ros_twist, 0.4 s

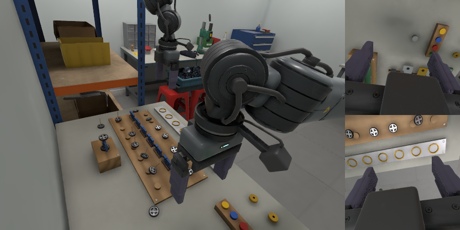R 233 -316 217, 0 0 -100, 0 -100 0, 94. L 404 112 206, 1 0 -100, -100 0 -1, 94. Base. Camera 584 252 481, -49 -69 -53, -84 53 9

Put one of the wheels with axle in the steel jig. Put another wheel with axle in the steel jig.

right_twist: {linear: {x: 0.000, y: 0.000, z: 0.000}, angular: {x: 0.00, y: 0.00, z: 0.00}}
right_gripper: {position: 0.094}
left_twist: {linear: {x: 0.000, y: 0.000, z: 0.000}, angular: {x: 0.00, y: 0.00, z: 0.00}}
left_gripper: {position: 0.094}
cmd_vel: {linear: {x: -0.204, y: -0.092}, angular: {z: 0.004}}
